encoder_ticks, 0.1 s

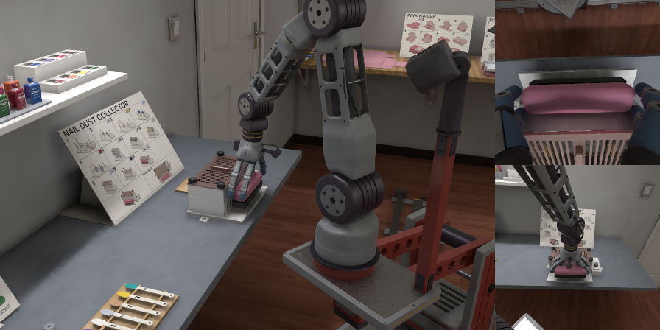R joints 86 6 137 5 32 -123, 353 -363 848, 5 -9 -100, 84 54 -1, 126, tips 18 -88 137, 18 89 136, -18 89 137, -18 -88 137. Torso joints 276. Base. Camera 1197 760 1530, -55 -73 -40, -80 60 0
3026,2116,3606,2101,2413,652,126,18,-88,137,18,89,136,-18,89,137,-18,-88,137,276,0,0,2048

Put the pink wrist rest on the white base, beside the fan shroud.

3026,2119,3607,2101,2408,654,126,17,-62,147,19,46,149,-18,48,150,-17,-49,149,276,0,0,2048
